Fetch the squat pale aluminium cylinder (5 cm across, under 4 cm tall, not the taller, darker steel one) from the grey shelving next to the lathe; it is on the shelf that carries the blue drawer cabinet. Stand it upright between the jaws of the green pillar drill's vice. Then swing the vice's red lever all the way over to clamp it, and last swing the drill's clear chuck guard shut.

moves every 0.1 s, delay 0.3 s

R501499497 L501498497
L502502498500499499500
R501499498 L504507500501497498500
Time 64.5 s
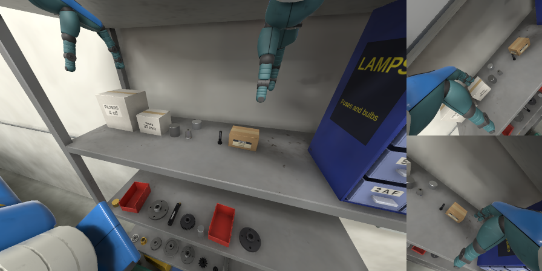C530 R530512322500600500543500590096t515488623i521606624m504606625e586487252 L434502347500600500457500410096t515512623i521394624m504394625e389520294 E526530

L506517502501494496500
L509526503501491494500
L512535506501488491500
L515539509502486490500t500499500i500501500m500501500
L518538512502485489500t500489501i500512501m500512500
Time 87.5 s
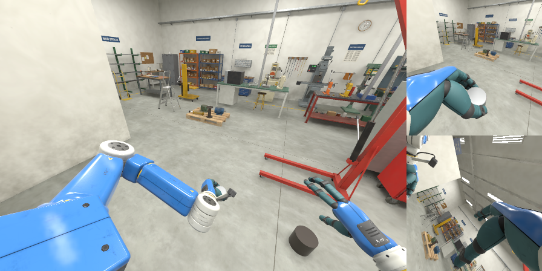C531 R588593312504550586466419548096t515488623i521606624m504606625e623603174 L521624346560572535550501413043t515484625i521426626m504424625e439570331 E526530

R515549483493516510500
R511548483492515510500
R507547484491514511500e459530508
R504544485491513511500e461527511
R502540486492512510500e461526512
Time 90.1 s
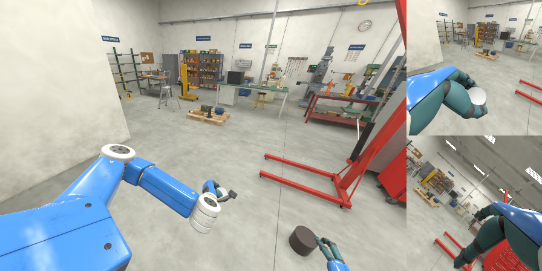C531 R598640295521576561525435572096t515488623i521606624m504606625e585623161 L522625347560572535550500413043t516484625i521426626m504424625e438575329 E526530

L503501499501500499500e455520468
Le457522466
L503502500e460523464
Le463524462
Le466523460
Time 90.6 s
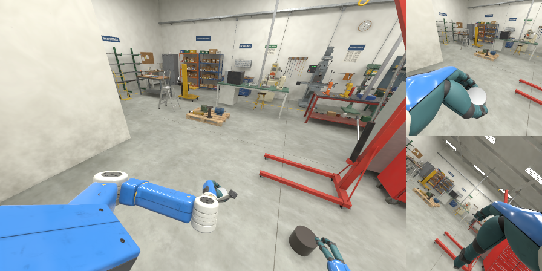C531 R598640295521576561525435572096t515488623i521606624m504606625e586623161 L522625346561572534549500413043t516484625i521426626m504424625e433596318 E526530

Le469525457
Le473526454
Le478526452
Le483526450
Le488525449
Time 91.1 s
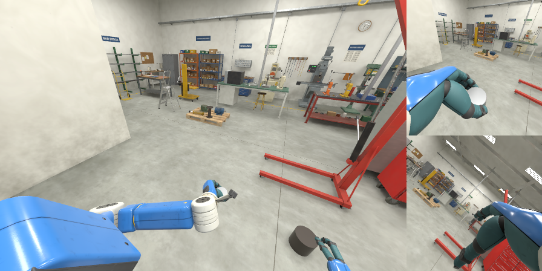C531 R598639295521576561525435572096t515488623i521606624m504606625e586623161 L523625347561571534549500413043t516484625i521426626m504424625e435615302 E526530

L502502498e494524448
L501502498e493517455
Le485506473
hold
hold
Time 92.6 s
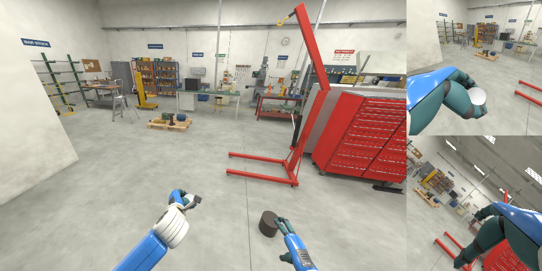C527 R567641326497576565497435576096t515488623i521606624m504606625e604625197 L478626346544571555578500437043t515483624i521426625m504424625e430633255 E505527

Lt501486498
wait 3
Lt502482497i500510498m501507498
Lt502481496i500511498 B503500500
B507501500
B511502500
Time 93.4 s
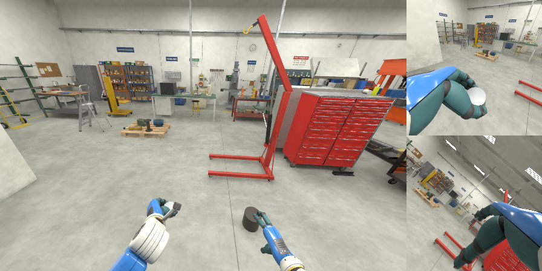C526 R560641331492576565491435575096t515488623i521606624m504606625e607625205 L469626344540571558582500443043t515483624i521426625m504424625e429634250 E500526

Lt502482497i499511498m500508498 B515503500
B520504500
B524505500
B528505500
B531506500
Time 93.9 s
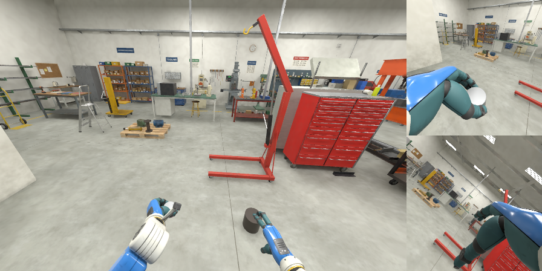C526 R559641331492576565491435575096t515488623i521606624m504606625e606625207 L469626345540571558582501443043t515483624i521427625m504424625e428634252 E500526

B535507500
B539507500
B543507500
B546508500
B549509500
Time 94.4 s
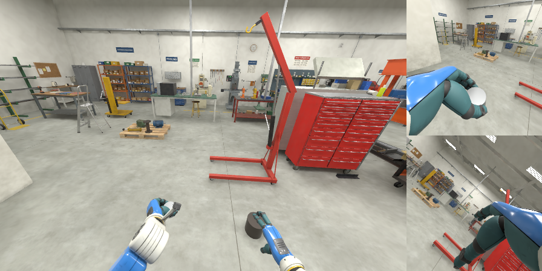C526 R559641331492576565491435575096t515488623i521606624m504606625e606625208 L469626345540571558582501443043t516483624i521427625m504424625e428634253 E500526

B552510499
Lt501483497i499510498m500507498 B555510499
B558511500
B560512501
B563513501
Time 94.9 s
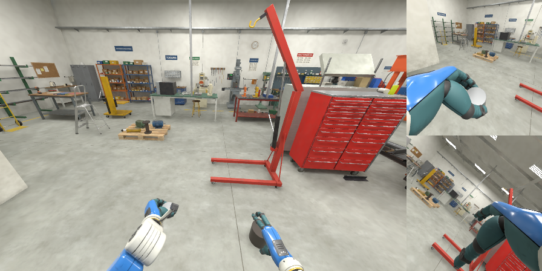C527 R554642327492576564492436576096t515488623i521606624m504606625e596624200 L464626341539572557582500443043t516483624i521427625m504424625e418632243 E500526

Lt501482496 B564512500
B567512500
R508504504 B568512500
L509500501t501481497i500511498m501508498 B570512500
Lt501480496 B572513500
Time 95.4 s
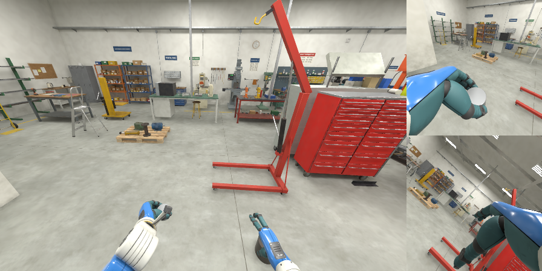C527 R553640327493576565491435575096t515488623i521606624m504606625e598625203 L462626340540571558583500443043t515483624i520426625m504424625e419632246 E500526

R503501496500500500500 Li500512498 B573513500
Li500511498 B572514500
Lt501481497 B574514501
B573514501
B574514500
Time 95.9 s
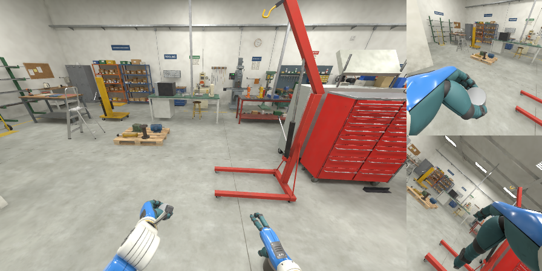C527 R553641326492576564491435576096t515488623i521606624m504606625e596624202 L462625340540571558582500443043t515483624i521427625m504424625e417632245 E500526

Lt501482497i499510498m500507498 B573513500
B573513500
Lt501483497 B571513501
B571513501
B571513500
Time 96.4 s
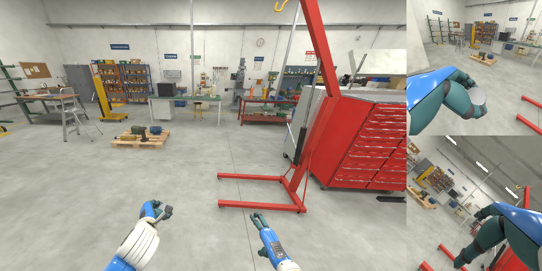C527 R553641326493576564491435576096t515488623i521606624m504606625e597624203 L462626340540571558582500443043t515483624i521427625m504424625e418631245 E500526

Li500509498 B568514500
B568514500
B566513499
B563511499
B561510500
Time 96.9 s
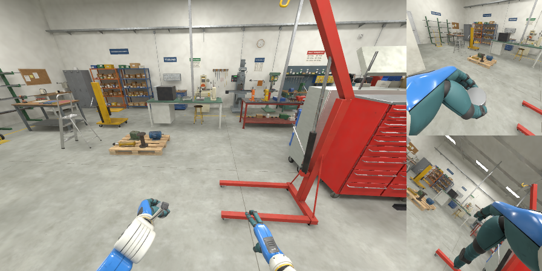C526 R547641331492576564491435576096t515488623i521606624m504606625e588627210 L457626345539572558582500443043t515483624i521427625m504424625e409631249 E500526

L505496494t501482496i499510498 B558510500
B555510500
B552509500
Lt501480496i500511498m501508498 B550509500
B546509500
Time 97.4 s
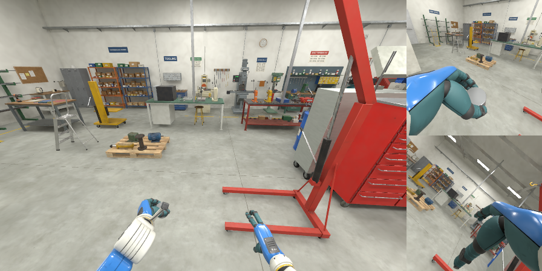C526 R548641331493576564491435576096t515488623i521606624m504606625e590627210 L457626344540571558582500443043t515483624i521427625m504424625e411631249 E500526

Li500512498 B543509500
B539508500
B535507500
B532505500
Lt501481497i499511498 B528504500
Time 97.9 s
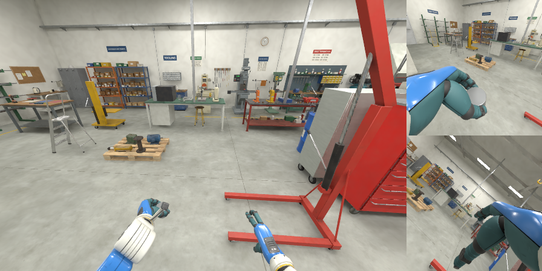C526 R548641330493576564491436576096t515488623i521606624m504606625e590627208 L457626344540571558582500443043t515483624i521427625m504424625e411631247 E500526

B523504500
B519504500
Lt502482497i499510498m500507498 B516503500
B512502500
Lt502483497i500509498 B507502500
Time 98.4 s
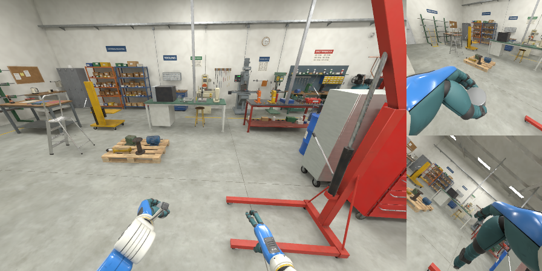C526 R548641330493576564491436576096t515488623i521606624m504606625e590627206 L457626344540572558582500443043t515483624i521427625m504424625e411631245 E500526

hold
R500498497 B502501500
Lt501482497 B505501500
Li499510498 B510501500
B514502501
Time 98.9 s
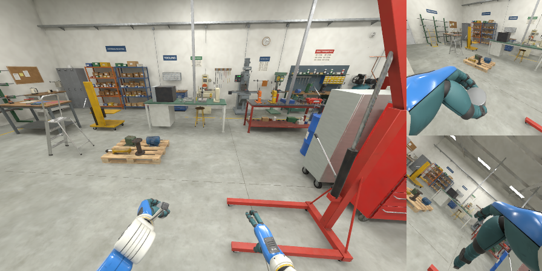C526 R548641331493576564491435576096t515488623i521606624m504606625e591627206 L457626344540571558582500443043t515483624i521427625m504424625e411631245 E500526

B519503501
B523505500
B527505500
B530506500
B534506501
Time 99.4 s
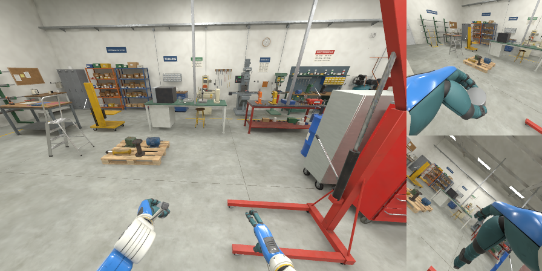C526 R548641331492576564491435576096t515488623i521606624m504606625e589627209 L457626345539571558582500443043t515483624i521427625m504424625e410631248 E500526

B538507501
B542508500
B545509500
B549509501
B552509501
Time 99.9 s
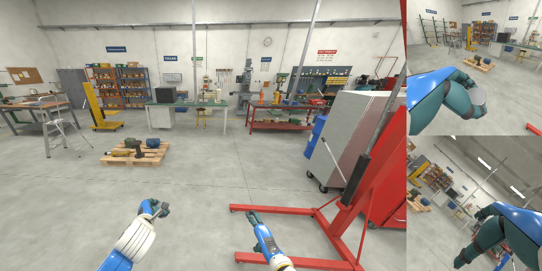C526 R548641331492576564491435576096t515488623i521606624m504606625e590627210 L457626345540571558582500443043t515483624i521427625m504424625e411631249 E500526

B555510501
B557511501
B561512501
B562512500
B565512500
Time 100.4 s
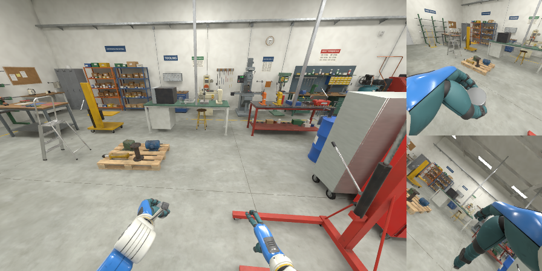C526 R548641331492576564491435576096t515488623i521606624m504606625e589627211 L457626345539571558582500443043t515483624i521427625m504424625e410631249 E500526

B566512501
B568513501
B569513501
B572513501
B573514501
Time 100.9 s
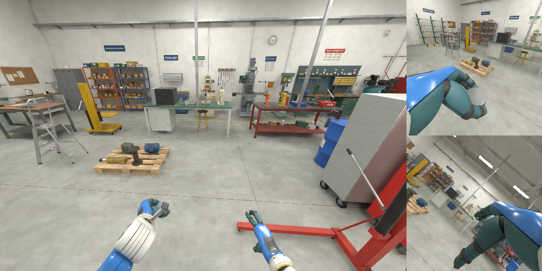C526 R548641331492576564491435576096t515488623i521606624m504606625e590627211 L457626345540571558582500443043t515483624i521427625m504424625e410631249 E500526

B572514501
B573514501
B574513501
B574514501
B573514501
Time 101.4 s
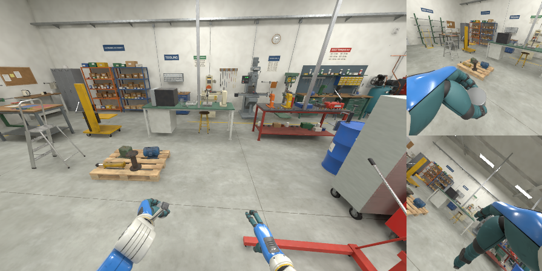C526 R548641331492576564491435576096t515488623i521606624m504606625e589627211 L457626344539571558582500443043t515483624i521427625m504424625e410631249 E500526

B574514501
B573513501
B571513501
B570513501
B569513501
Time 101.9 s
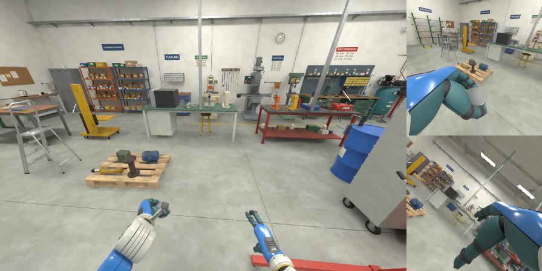C526 R548641331492576564491435576096t515488623i521606624m504606625e590627211 L457626344540571558582500443043t515483624i521427625m504424625e410631249 E500526

B568513501
B565513501
B564512501
B560511500
B558511500
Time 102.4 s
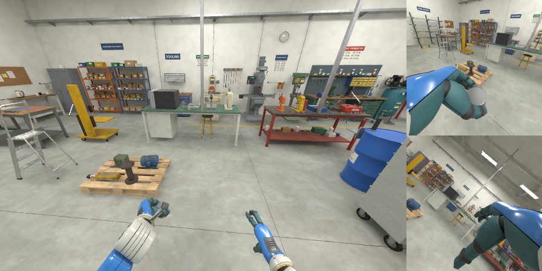C526 R548641331492576564491435576096t515488623i521606624m504606625e589627210 L457626344539571558582500443043t515483624i521427625m504424625e410631249 E500526

B555510501
B551509501
B549509501
B546509501
B542508500
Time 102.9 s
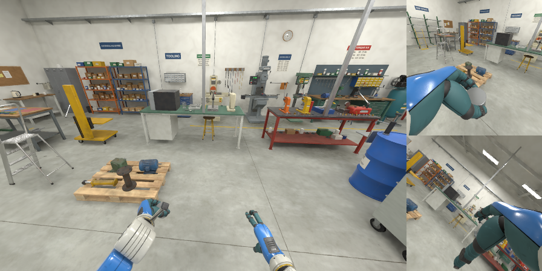C526 R548641331493576564491435576096t515488623i521606624m504606625e590627209 L457626344540571558582500443043t515483624i521427625m504424625e411631247 E500526

B538507500
B535507501
B532506501
B528505500
B523504500
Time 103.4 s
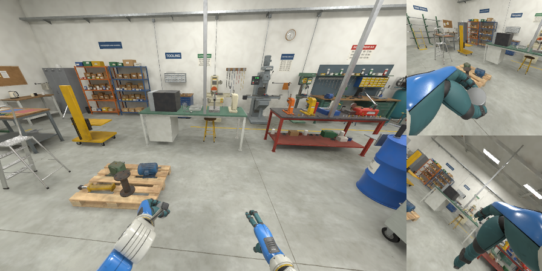C526 R548641330493576564491436576096t515488623i521606624m504606625e590627208 L457626344540572558582500443043t515483624i521427625m504424625e411631246 E500526

B519504500
B515503500
B511502500
B506501500
hold
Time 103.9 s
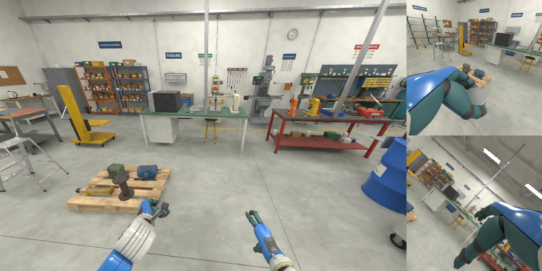C526 R548641330493576564491436576096t515488623i521606624m504606625e590627206 L457626344540571558582500443043t515483624i521427625m504424625e411631245 E500526

B503500500
B506499499
B511499498
Lt502481497 B516499497
B521499495
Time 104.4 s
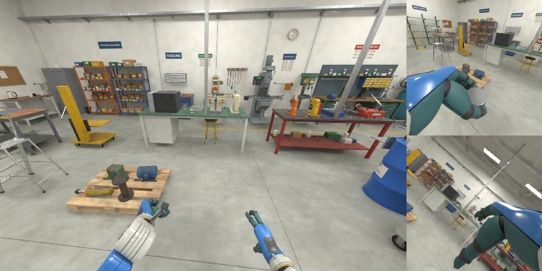C526 R548641331493576564491435576096t515488623i521606624m504606625e591627208 L457626345540571558582500443043t515483624i521427625m504424625e411631247 E500526

B525498494
Lt502482497 B529498494
B534497494
B537497493
B541497491
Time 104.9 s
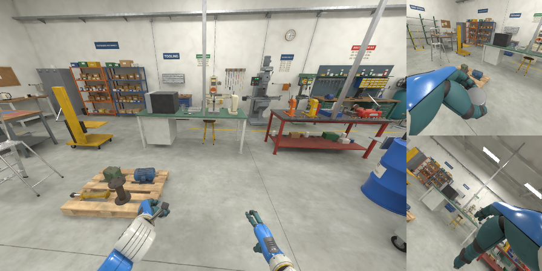C526 R548641331493576564491435576096t515488623i521606624m504606625e591627209 L457626345540571558582500443043t515483624i521427625m504424625e412631248 E500526

B545497490
B548496490
B551496490
B556496489
B558495488
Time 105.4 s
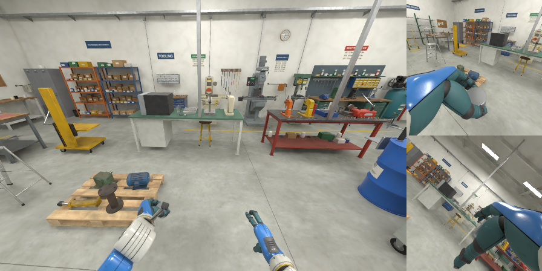C526 R548641331492576564491435576096t515488623i521606624m504606625e591627210 L457626345540571558582500443043t515483624i521427625m504424625e412631249 E500526

B560495487
B563495487
B566495486
B569494486
B570494485
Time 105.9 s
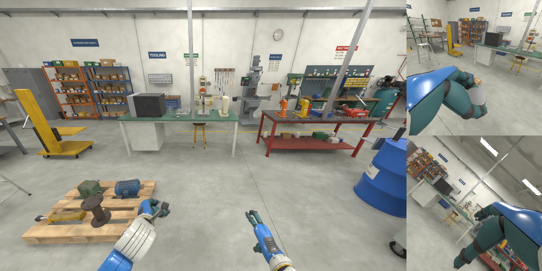C526 R548641331493576564491435576096t515488623i521606624m504606625e591627210 L457626345540571558582500443043t515483624i521427625m504424625e412631250 E500526

B571494485
B572494485
B574494485
B574494485
B575494485
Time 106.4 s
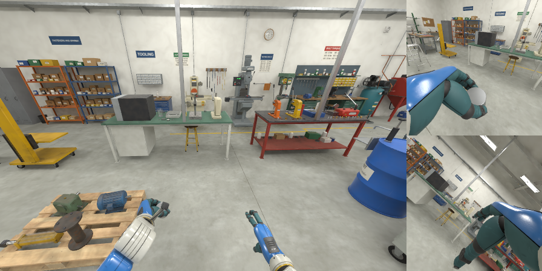C526 R548641331493576564491435576096t515488623i521606624m504606625e591627210 L457626345540571558582500443043t515483624i521427625m504424625e412631250 E500526

B576494484
B574494484
B574494485
Lt501483497i500509499 B573494485
B573494485
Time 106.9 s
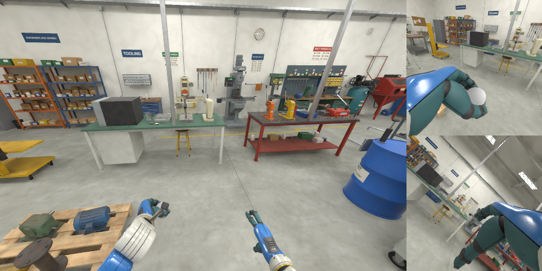C526 R548641331493576564491435576096t515488623i521606624m504606625e591627210 L457626344540571558582500443043t515483624i521427625m504424625e412631250 E500526

B571494485
B570494485
B567495486
Lt501485498m501506499 B566495486
Li499508498 B563495487
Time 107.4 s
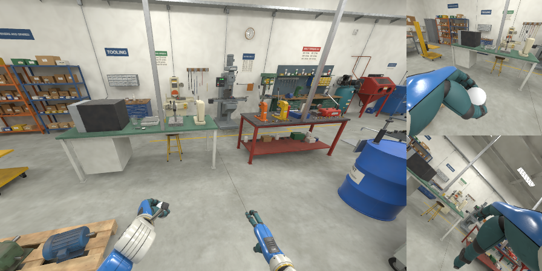C526 R548641331493576564491435576096t515488623i521606624m504606625e591627210 L457626344540571558582500443043t515483624i521427626m504424625e412631249 E500526

B562495488
Lt501486498 B558495488
Lt501484498 B556495488
B552496489
Lt501483497i500509499 B549497490
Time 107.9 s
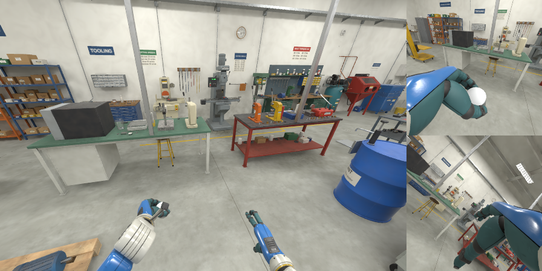C526 R548641331493576564491435576096t515488623i521606624m504606625e591627209 L457626344540571558582500443043t515484624i521427625m505424625e412631249 E500526

B546497491
B542497491
Lt501485497 B537497492
B533497493
Lt501487498i500508498 B529497494
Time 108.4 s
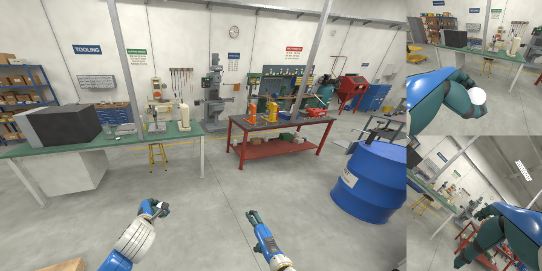C526 R548641331492576564491435576096t515488623i521606624m504606625e590627208 L457626344539571558582500443043t515483624i521426626m505424625e411631247 E500526

B525498495
B521499496
Lt501485498 B516499497
Lt501483497i499509498m500507498 B512499497
Lt501482497 B507500498
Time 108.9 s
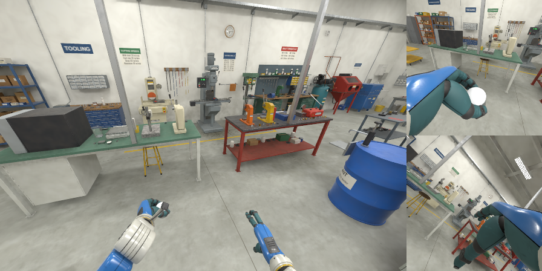C526 R548641330492576564491435576096t515488623i521606624m504606625e590627207 L457626344539572558582500443043t515483624i521426625m505424625e411631246 E500526

B503500499
Li499510498 B502499500
B504497501
B508495501
B512493501
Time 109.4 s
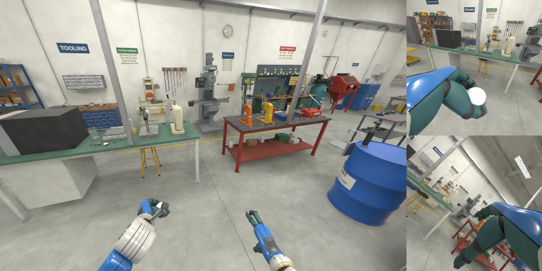C526 R548641331492576564491435576096t515488623i521606624m504606625e590627206 L457626344540571558582500443043t515483624i521427625m504424625e411631245 E500526

B515492502
B517490502
B521488502
B525486503
B527484503
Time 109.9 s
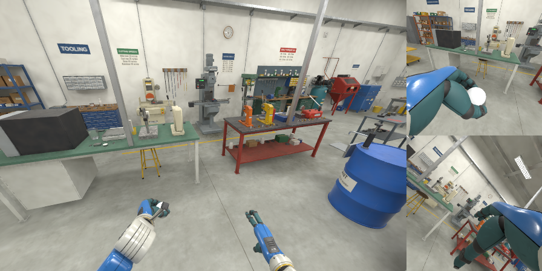C526 R548641331493576564491435576096t515488623i521606624m504606625e592627208 L457626345540571558582500443043t515483624i521427625m504424625e412631247 E500526

B530483503
B533481504
B536479505
B539477505
B542476504
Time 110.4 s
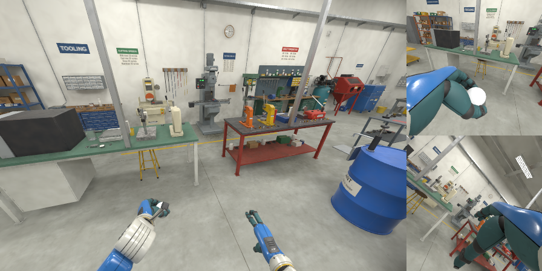C526 R548641331493576564491435576096t515488623i521606624m504606625e592627210 L457626345540571558582500443043t515483624i521427625m504424625e413631248 E500526

B544475504
B547474505
B549473506
B551471506
B552469506
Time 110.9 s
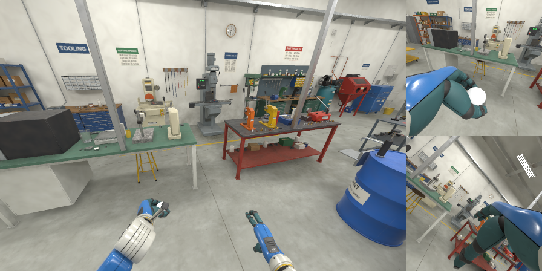C526 R548641331493576564491435576096t515488623i521606624m504606625e592627210 L457626345540571558582500443043t515483624i521427625m504424625e413631248 E500526

B555468506
B558467507
B559467507
B560466506
B561465506
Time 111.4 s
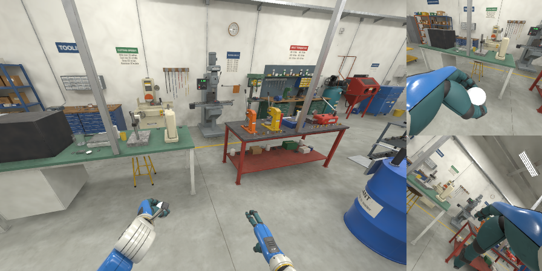C526 R548641331493576564491435576096t515488623i521606624m504606625e593627211 L457626345540571558582500443043t515483624i521427625m504424625e413631249 E500526

B561465507
B564464508
B565463508
B565463507
B565463507
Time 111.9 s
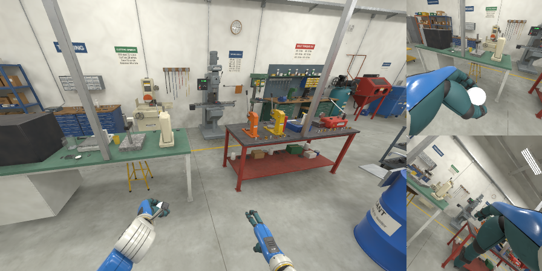C526 R548641331493576564491435576096t515488623i521606624m504606625e593627211 L457626345540571558582500443043t515483624i521427625m504424625e413631249 E500526

B566463507
B567462508
B565462508
B564463507
B566463507
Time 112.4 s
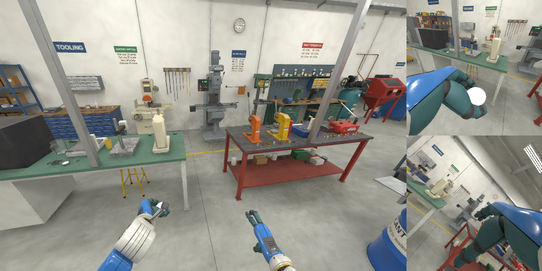C526 R548641331493576564491435576096t515488623i521606624m504606625e593627211 L457626345540571558582500443043t515483624i521427625m504424625e413631249 E500526

B565464507
B564463507
B563463507
B562465507
B561466507
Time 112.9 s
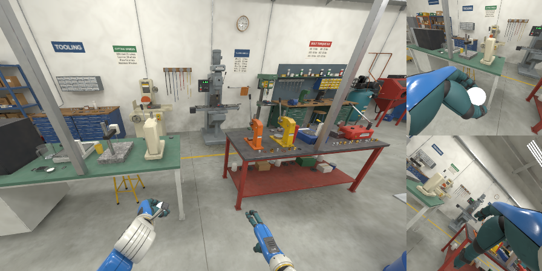C526 R548641331492576564491435576096t515488623i521606624m504606625e592627211 L457626345540571558582500443043t515483624i521427625m504424625e413631249 E500526

B560466507
B559466507
B557467506
B555469506
B552470506
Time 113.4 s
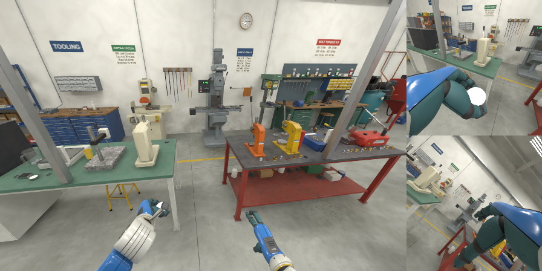C526 R548641331492576564491435576096t515488623i521606624m504606625e592627210 L457626344539571558582500443043t515483624i521427625m504424625e413631248 E500526

B551471506
B549472505
B546474505
B544475505
B541476505
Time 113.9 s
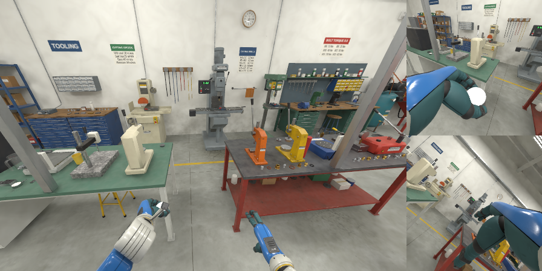C526 R548641331492576564491435576096t515488623i521606624m504606625e591627209 L457626344539571558582500443043t515483624i521427625m504424625e412631248 E500526

B539478504
B536480504
B533481504
B530482504
B526485503
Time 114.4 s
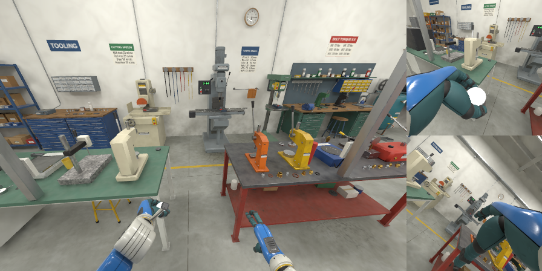C526 R548641331492576564491435576096t515488623i521606624m504606625e591627208 L457626344539572558582500443043t515483624i521427625m504424625e411631247 E500526

B524486502
B521488502
B518490502
B514492502
B511493502
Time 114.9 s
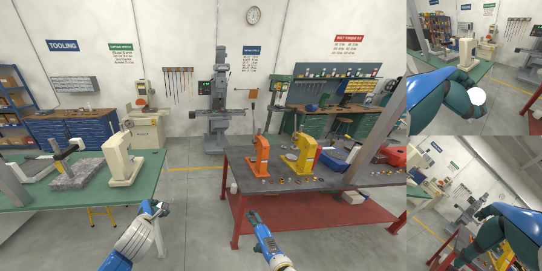C526 R548641331492576564491435576096t515488623i521606624m504606625e590627207 L457626344539572558582500443043t515483624i521427625m504424625e411631246 E500526

B508495501
B505498500
Lt502481497i500509499m500507498
hold
hold
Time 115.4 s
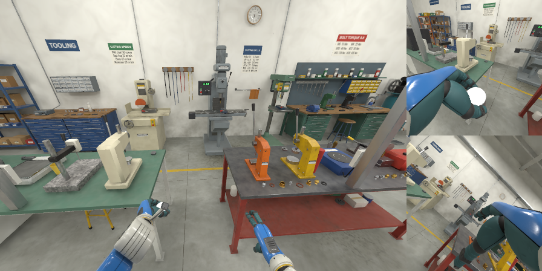C526 R548641331492576564491435576096t515488623i521606624m504606625e590627206 L457626344539572558582500443043t515483624i521427625m504424625e411631245 E500526

Lt501484497
hold
Lt501486497i500509498
Lm500507498
Lt501486498i500508499
